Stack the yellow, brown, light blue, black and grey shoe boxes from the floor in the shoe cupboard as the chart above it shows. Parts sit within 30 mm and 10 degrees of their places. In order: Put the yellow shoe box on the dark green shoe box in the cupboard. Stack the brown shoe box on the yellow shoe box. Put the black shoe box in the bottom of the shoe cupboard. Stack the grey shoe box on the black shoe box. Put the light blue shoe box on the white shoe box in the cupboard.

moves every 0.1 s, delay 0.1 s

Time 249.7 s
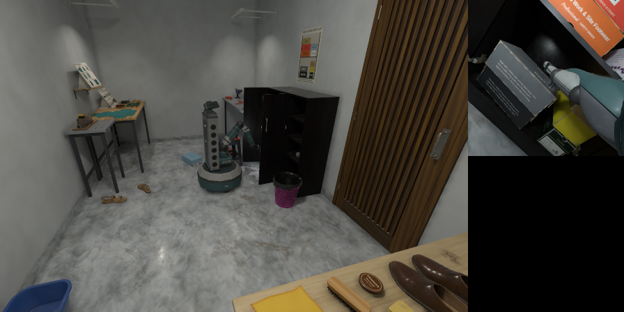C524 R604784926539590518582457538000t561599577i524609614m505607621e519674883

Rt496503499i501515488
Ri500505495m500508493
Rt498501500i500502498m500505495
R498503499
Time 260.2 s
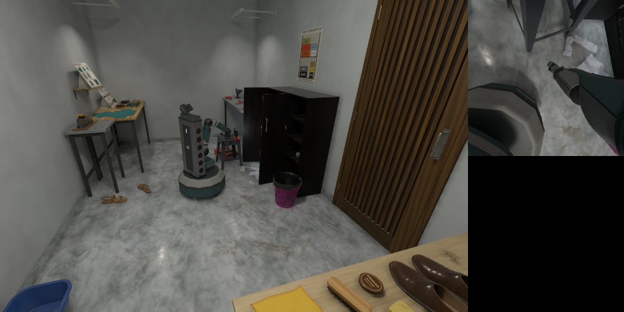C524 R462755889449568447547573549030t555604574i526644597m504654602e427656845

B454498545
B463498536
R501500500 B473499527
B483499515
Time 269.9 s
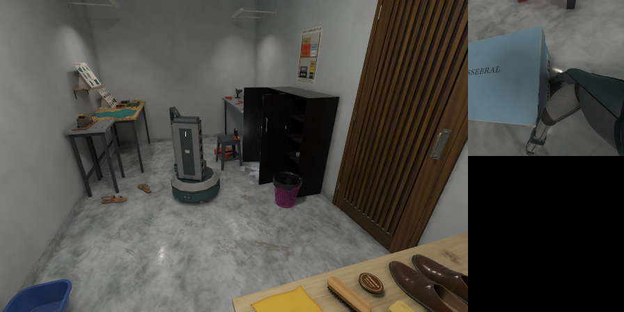C524 R346847971430558542571558539096t506473613i520617617m504617619e371723897

R497501507515502505500t509497499i502510488m500508493
R497500506516502506500t506498497
R497500504515503507500t502498497i501506493m500506494
R497501503514503509500t501499499i500500503m501503498
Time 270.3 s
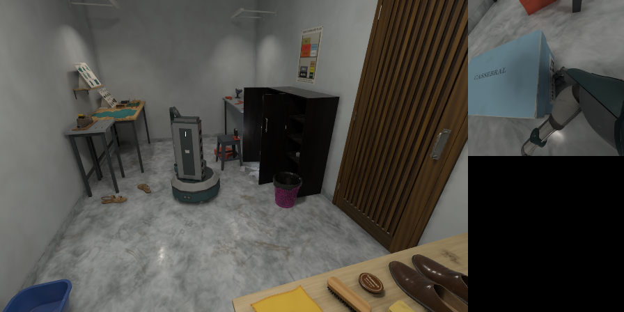C524 R345847974427544553568554549096t514468611i522629604m503625612e370729898

R496500503514504510500t501500499i499496506
R496500502513504511500i499495506
R495501502513503511500i499496505
R495501502512503511500i500497504m502499501
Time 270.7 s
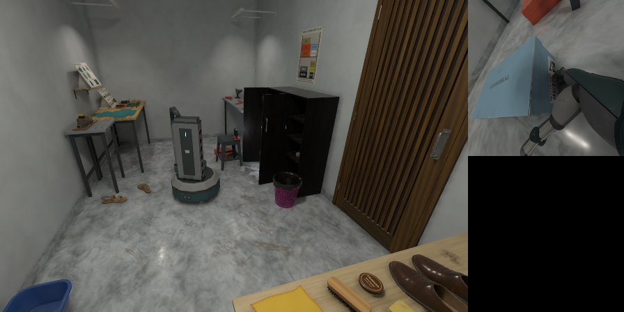C524 R344846976426519565563553557096t515467609i521628608m503629610e369741898

R496501503512503512500i500497503
R496500503511502512500t500499499i500498501m501500500
R496498503506502510500
R497494504500502509500t500498498i500502498m500500499
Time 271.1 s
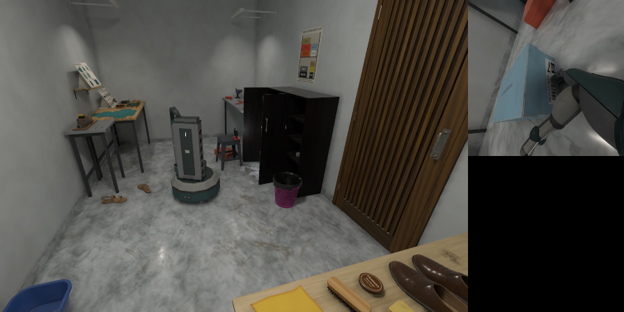C524 R343846977428496569557553563096t515466608i521626610m505630609e369751897

R498493505497502509500t500498499
R498493505496502509500i500502498
R499494504496503509500m500498501
R500493504495503509500
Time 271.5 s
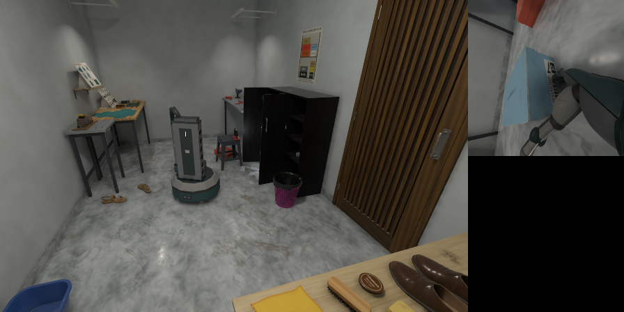C524 R343843979431491572552562558096t515465607i521628608m505631608e368749897

R501493505494503508500m500497502
R501493505494503508500
R501494505494504509500m500496502
R501494505494504509500t500501501m500497502
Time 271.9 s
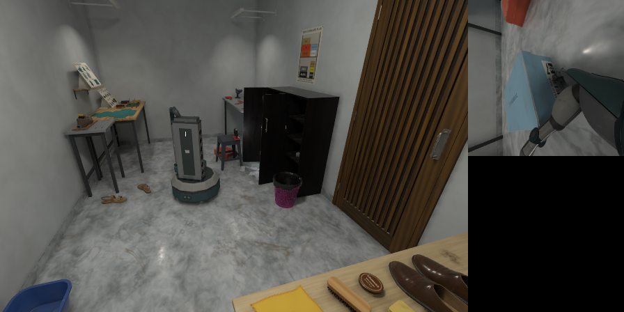C524 R344840981436489576547573550096t515464607i521628608m504631608e369744898

R502494505494505510500t500505503i500497501m500497501
R504494505493506511500t500511507i500493504m500495502
R505494505493506512500t501519511i500487507m500492503
R506495505493507513500t501521511i500487507m500492504
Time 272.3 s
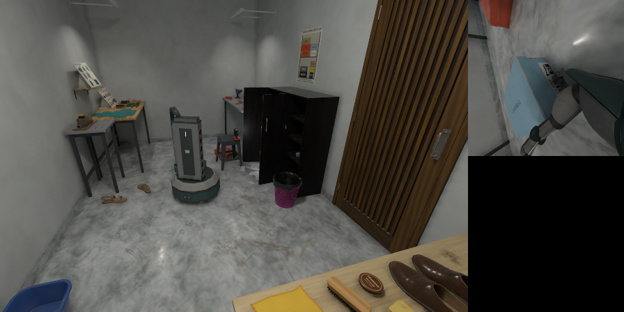C524 R346838983444488582538584539096t515469610i521625609m505629609e369739898

R506495505493508514500t501522510i500486506m500491504
R506494505493508514500t501517506i500490504m499492504
R506495504494507512500t500515504i500492503m499492504
R505495504496506510500t500516502i500491503m499491504
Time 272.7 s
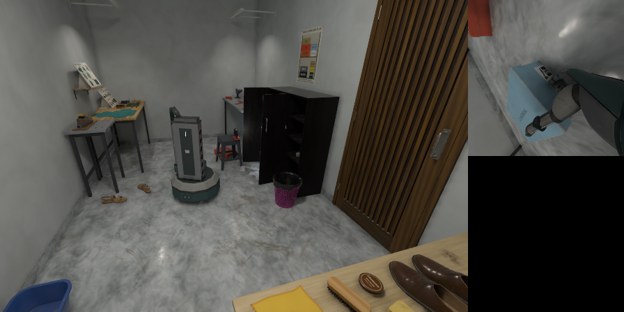C524 R349836985456487589524594526096t516495624i521608618m505621612e370735898

R504497503497505507500t501516501i500490504m500490505
R502497503498503505500t501514500i500490504m500490505
Rt499468492i500513499m500499506
R500499501500501501500t497462491i500520495m500505502
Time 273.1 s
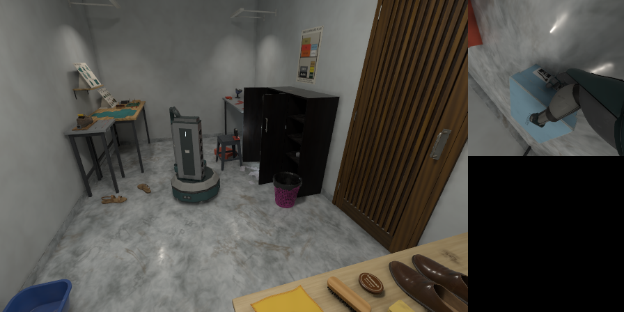C524 R352835987464488593515597519075t517515626i521597622m504612617e370732898

Rm500508501
Rt499488495m499507499
R500500500500500500500t501496498m500502499
R500500500m500499499
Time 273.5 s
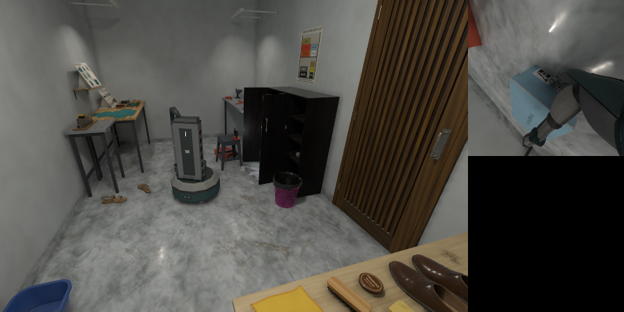C524 R352834987465488593514597518096t515477617i521617617m504619619e370732898

hold
hold
R504497494497498495500t500502501i500498501m500498501
R508494489495496489500t500505502m500497501
R505494491494493486500t500516506i500490504m500493502
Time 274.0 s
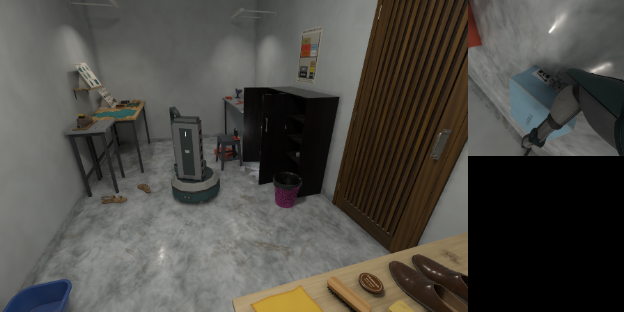C524 R352834986463490593517597517096t515477617i521616618m504617619e371730898

R499497496494492486500t500503502i500497503m500496503
R497497499494491486500i500499502m500498502
R496496500494490486500t500496498i500502499m500501500
R496496499494490487500t500513503i500490503m500494501
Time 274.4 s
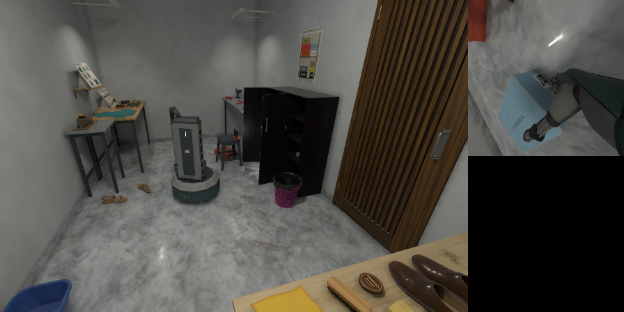C524 R353833983453507588535593512096t515484620i521612621m504612622e372723897

R496496500494490487500t500504502i500497501m500499500
R496497500494489487500t500508503i500493503m500497501
R496497500494488487500t500495499i500501500m500498502
R495497499494488488500t500498500i500500501
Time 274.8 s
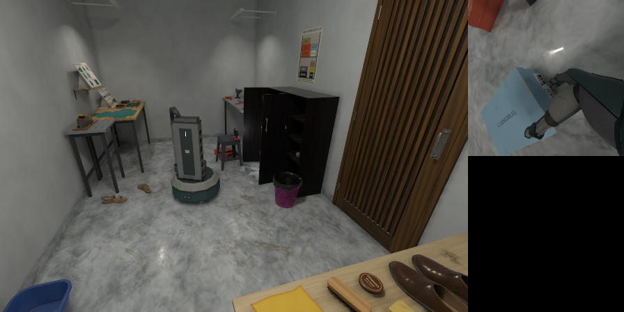C524 R351832983443525578551585511096t515489622i521607623m504610622e372718896

R495497500493488488500t500498500i500500501m500497502
R495496500493488489500t500501501m500497501
R496497500494488490500t500504501i500497501m500499500
R496497500495489491500t500518504i500488503m500494501
